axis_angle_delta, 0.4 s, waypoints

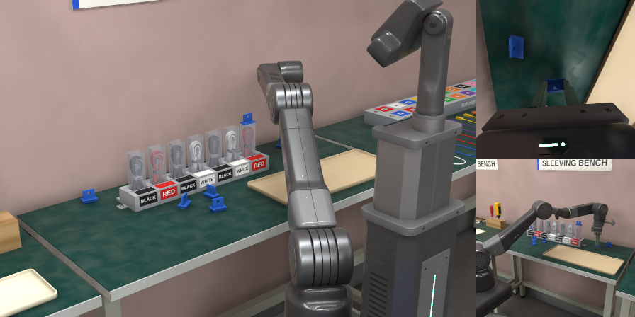R 638 -458 47, 0 0 -100, -96 -27 0, 31. Base. Camera -789 907 739, 73 -59 -35, -63 -77 -1

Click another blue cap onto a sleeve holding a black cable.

position: -2.6 4.7 8.0; rotation: -0.01 0.00 1.00 16.9; gripper: 2.1
base: 0.0 -0.1 0.0
